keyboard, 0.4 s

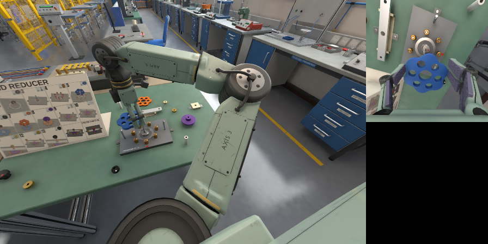R -200 369 386, -1 100 0, 59 1 -81, 93. Base. Camera 522, 0 72 69, 100 0 0

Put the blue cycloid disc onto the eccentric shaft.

> d28 f63 w19 e5 x9
